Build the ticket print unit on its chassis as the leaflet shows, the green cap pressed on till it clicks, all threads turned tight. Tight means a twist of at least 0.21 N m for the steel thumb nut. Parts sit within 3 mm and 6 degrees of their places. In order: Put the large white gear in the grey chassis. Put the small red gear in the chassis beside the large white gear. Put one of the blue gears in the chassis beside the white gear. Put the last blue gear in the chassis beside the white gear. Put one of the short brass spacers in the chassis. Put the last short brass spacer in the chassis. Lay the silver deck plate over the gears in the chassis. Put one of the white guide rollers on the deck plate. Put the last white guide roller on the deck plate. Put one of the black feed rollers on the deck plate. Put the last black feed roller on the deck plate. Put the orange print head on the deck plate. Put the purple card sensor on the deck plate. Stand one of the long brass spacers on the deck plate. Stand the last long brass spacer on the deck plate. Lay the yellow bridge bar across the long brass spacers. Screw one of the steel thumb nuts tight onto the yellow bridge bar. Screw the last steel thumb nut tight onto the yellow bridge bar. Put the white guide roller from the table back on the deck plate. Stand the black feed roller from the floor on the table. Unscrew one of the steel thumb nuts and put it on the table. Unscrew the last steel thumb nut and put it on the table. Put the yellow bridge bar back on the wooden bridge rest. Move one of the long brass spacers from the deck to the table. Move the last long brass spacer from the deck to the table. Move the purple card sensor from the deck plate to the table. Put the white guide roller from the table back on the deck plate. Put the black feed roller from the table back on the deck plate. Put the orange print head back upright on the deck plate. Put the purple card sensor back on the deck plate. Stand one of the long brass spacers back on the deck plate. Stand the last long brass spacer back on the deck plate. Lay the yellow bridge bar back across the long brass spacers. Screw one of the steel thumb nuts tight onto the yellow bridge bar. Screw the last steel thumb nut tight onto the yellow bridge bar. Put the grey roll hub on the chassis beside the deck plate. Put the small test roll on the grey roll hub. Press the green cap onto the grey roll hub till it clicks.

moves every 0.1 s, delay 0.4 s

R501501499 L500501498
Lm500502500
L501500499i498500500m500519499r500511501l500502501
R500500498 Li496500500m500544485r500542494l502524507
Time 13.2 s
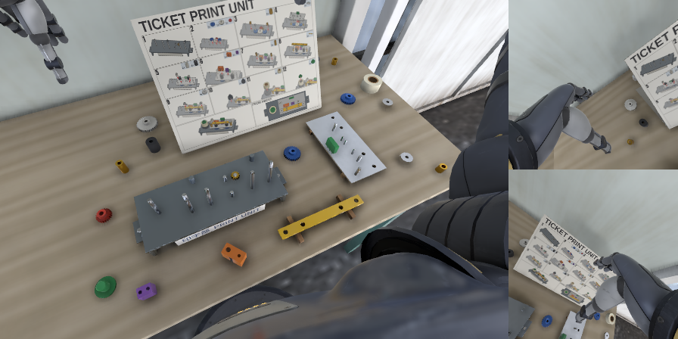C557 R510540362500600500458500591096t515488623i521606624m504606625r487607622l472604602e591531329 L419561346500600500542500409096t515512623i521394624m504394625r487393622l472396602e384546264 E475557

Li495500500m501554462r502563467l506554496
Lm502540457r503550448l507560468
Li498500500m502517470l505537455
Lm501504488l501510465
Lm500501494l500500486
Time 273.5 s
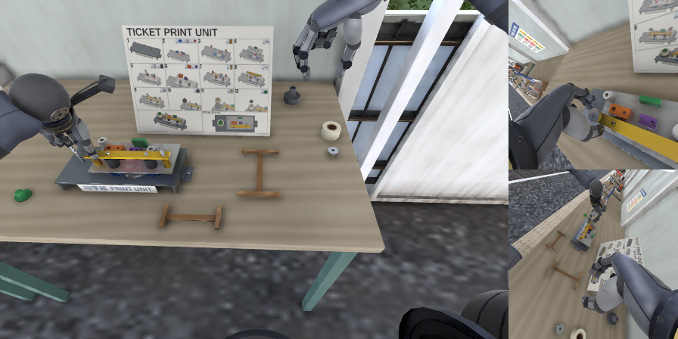C550 R531558362500600500401500510045t515517624i523576625m507576625r490541566l479539560e605540312 L400603355499600500572500430037t516479625i524428625m506427625r490460566l479461560e374564269 E486550

hold
hold
hold
L489502502
L480503504
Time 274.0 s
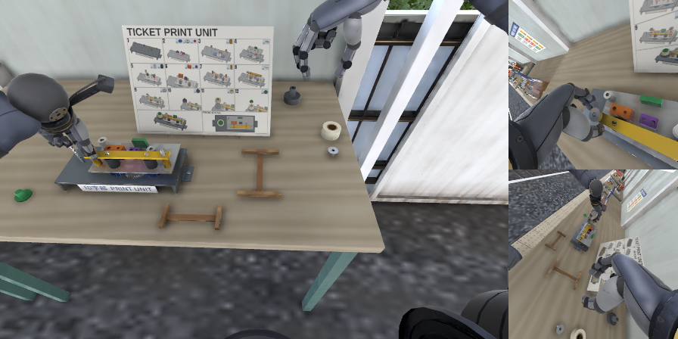C550 R531558362500600500401500510045t515517624i523576625m507576625r490541566l479539560e605540312 L400603354500600500572500430037t516479625i524428625m506427625r490460566l479461560e373564268 E486550

L478503507
L482502510t500497499
L488502515t501493499
L495502518t503491499
L504502519t505491499
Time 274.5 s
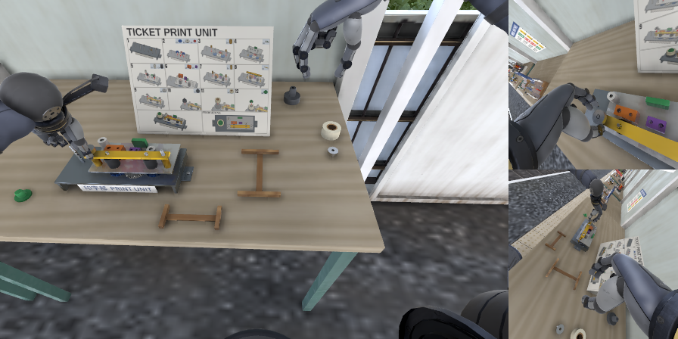C550 R531558362500600500401500510045t515517624i523576625m507576625r490541566l479539560e605540313 L396603355500600500571500430039t515482625i524428625m506427625r490460566l479461560e372564267 E486550

L512501517t508492499
L517502511t510497500
L519503503t510503501
L516503494t507508502
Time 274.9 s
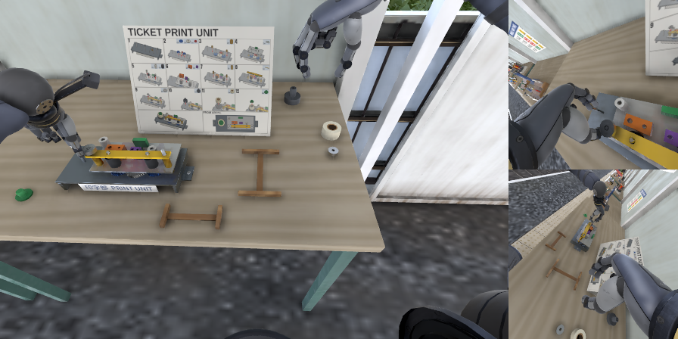C550 R532558362500600500401500510045t515517624i523576625m507576625r490541566l479539560e606540313 L391603359500600499572500430040t509483624i524428625m506427625r490460566l479461560e374564269 E486550

L511503487t503510502e498497498
L501502484t499507501
L494502485t496503501
L489503489t494501500
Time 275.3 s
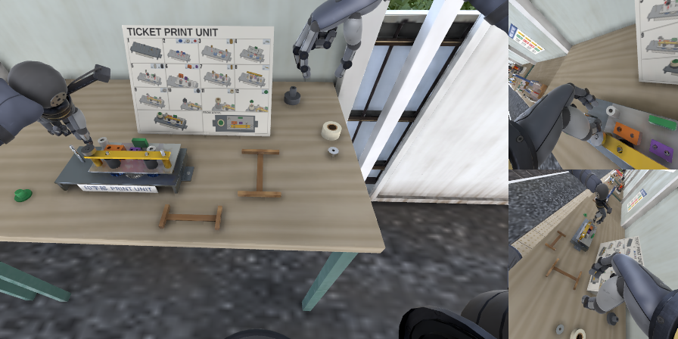C550 R532558362500600500401500510045t515517624i523576625m507576625r490541566l479539560e605540312 L396602363500600500571500430027t517470622i524428625m506427625r490460566l479461560e377564273 E486550

L484502494t493499500
L482502502t493496499
L482503507t496494499
L484503504
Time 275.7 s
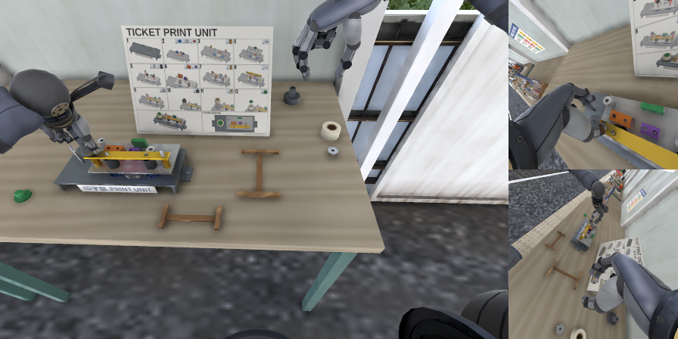C550 R531558362500600500401500510045t515517624i523576625m507576625r490541566l479539560e605540312 L399603358499600500571501430038t521480624i524428625m506427625r490460566l479461560e374564269 E486550

L487502497t502494500
L498501491t503498500
L509501489t503501500
L516502493
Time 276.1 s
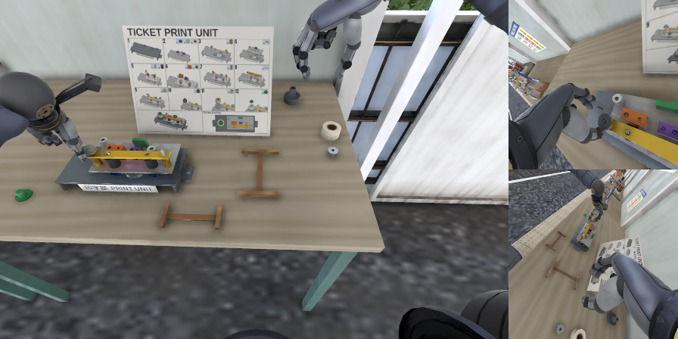C550 R531558362500600500401500510045t515517624i523576625m507576625r490541566l479539560e605540313 L393603356500600500572500430040t511482624i524428625m506427625r490460566l479461560e372564267 E486550

L518503498
L518503505
L515502509
L508501508
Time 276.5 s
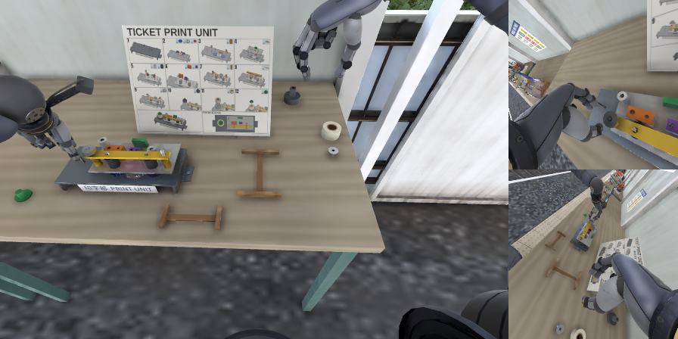C550 R532558362500600500401500510045t515517624i523576625m507576625r490541566l479539560e605540312 L391603354500600500572500430035t514477624i524428625m506427625r490460566l479461560e371564264 E486550

L502502503
hold
hold
hold
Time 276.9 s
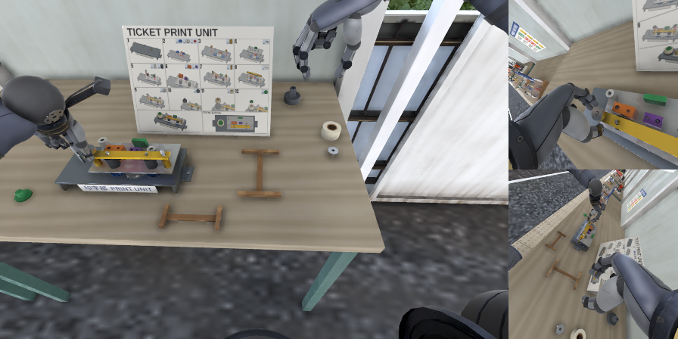C550 R531558362500600500401500510045t515517624i523576625m507576625r490541566l479539560e605540312 L400603354500600500572500430037t515479624i524428625m506427625r490460566l479461560e373565268 E486550

hold
L499502502
hold
L499502502
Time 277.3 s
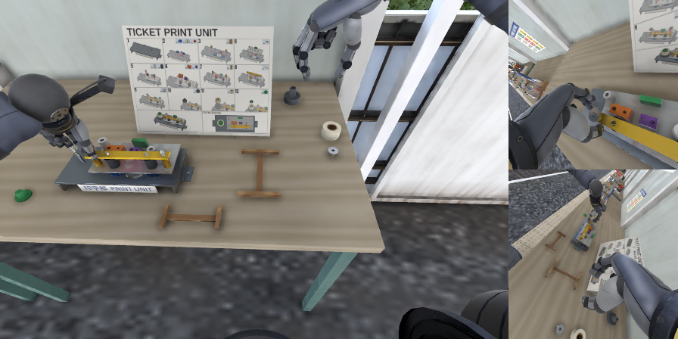C550 R531558362500600500401500510045t515517624i523576625m507576625r490541566l479539560e605540312 L400603354500600500572500430037t515479624i524428625m506427625r490460566l479461560e374565268 E486550

hold
hold
hold
Lt500493500i500508500m500505500
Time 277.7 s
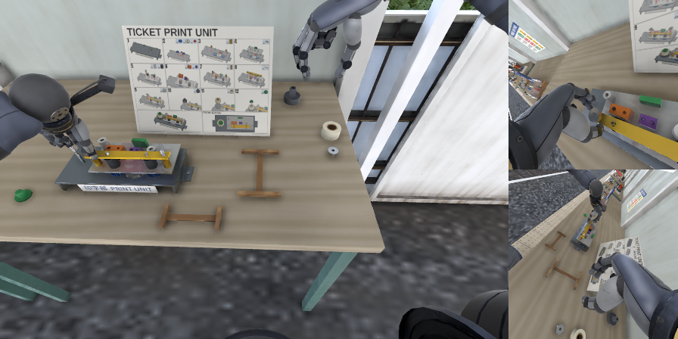C550 R531558362500600500401500510045t515517624i523576625m507576625r490541566l479539560e605540312 L400603355500600500572500430037t515479624i524428625m506427625r490460566l479461560e374565269 E486550

Lt500490500i500510500
Li500505500m500505500
Lt500500501m500505500
Li500502500m500501500
Lt501488497i499509498m500506498r500500499l500500499
Lt502477492i498513496m500510495r500500497l501500497
Lt502480494i498510497m500508497
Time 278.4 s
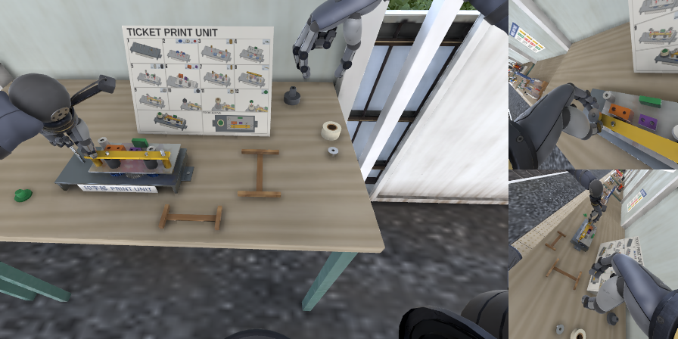C550 R531558362500600500401500510045t515517624i523576625m507576625r490541566l479539560e605540312 L400603355500600500572500430025t515473625i524434626m506432626r490460566l479461560e374565269 E486550

Lt502480493i498510497m500509496r500500497l501499497
Lr500500497l501499497
Lt501480493
Lt501479493i498511496m500510496r500500497l500500498
Lt501478492l500500498
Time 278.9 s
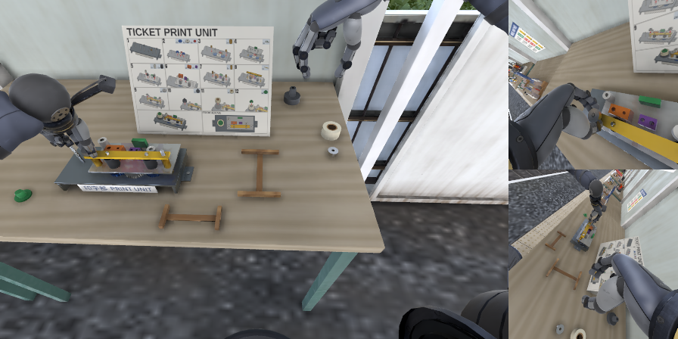C550 R531558362500600500401500510045t515517624i523576625m507576625r490541566l479539560e605540312 L400603355500600500572500430021t515471624i524436625m506433625r490460563l479461557e374565269 E486550

Lt502477492i498512496m500511496r500499497l500500498
Ll500499498
L498501500t502476491
Lt502475491m499512495r499499499l500499499
Li498513496l500499499
Lt502473490i498514496m499513495r500499499
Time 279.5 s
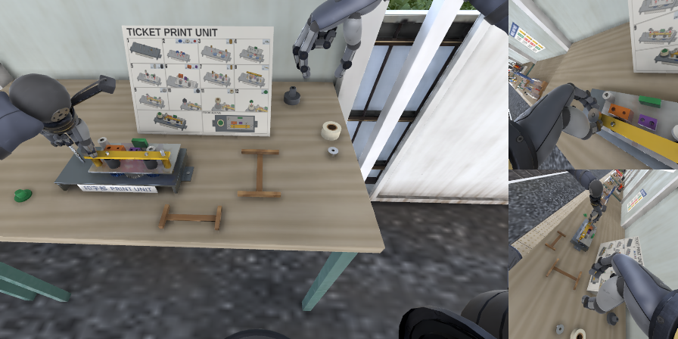C550 R531558362500600500401500510045t515517624i523576625m507576625r490541566l479539560e605540312 L400603355500600500572500430021t515471624i524436625m506434625r490460559l479460553e374565269 E486550

Lr500499499
L498501500500503500500t501475490i497513495m500512495r500498499
L498501499500520500500t501476491i497512496e491493488
L497501498499538499500t501477492i497511496m500511496
L497501497499548499500
L497501498500549500500
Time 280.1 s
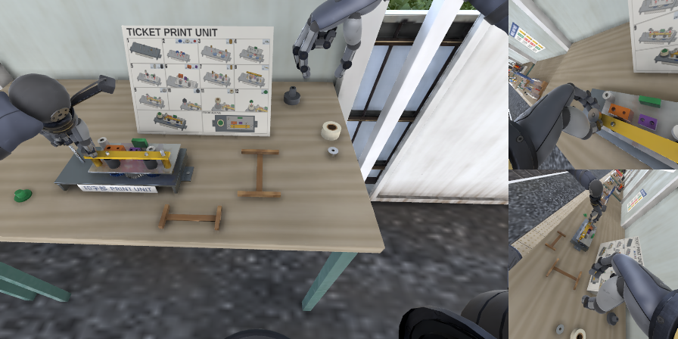C550 R531558362500600500401500510045t515517624i523576625m507576625r490541566l479539560e605540312 L400603355500600500571500430021t516471624i525437625m506434625r490458556l478458551e374565268 E486550

L496501499501548500500
L496501499500546499500i498514495m500512495
L496501500500545499500
L496501501500545499500
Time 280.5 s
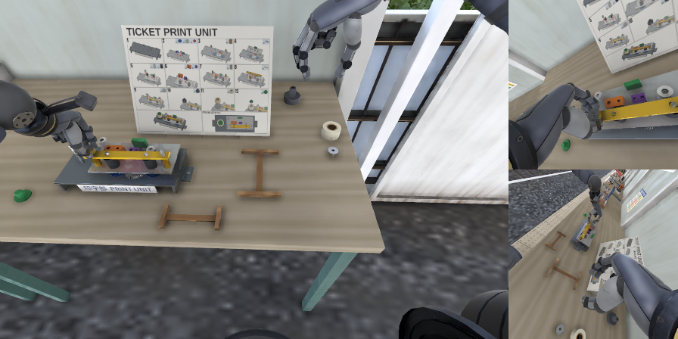C550 R531558362500600500401500510045t515517624i523576625m507576625r490541566l479539560e605540312 L400603354500600499524499403021t516470624i524435625m506433625r490457556l478458551e369564260 E486550

L496501501500546500500t499477491
L496501501500548500500
L496501502500549499500
L497501503500549499500t500476491m500514495e526492540
